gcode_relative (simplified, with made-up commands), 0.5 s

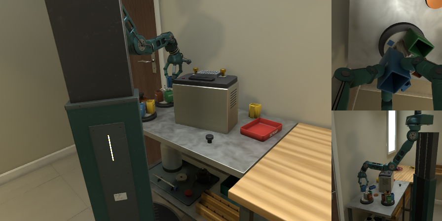R 463 -322 153, 11 18 -98, -37 92 13, 36, tips 0 -13 150, 29 17 152, -29 17 153. Base. Camera -878 -137 470, 93 -9 -36, -12 -99 -9

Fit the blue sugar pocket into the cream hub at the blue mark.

G91 G1 X0.2 Y0.4 Z-7.5 A0.0 B0.0 C0.0 S21.5
M100 (index) -0.1 0.9 -0.1
M100 (middle) 0.9 0.1 0.2
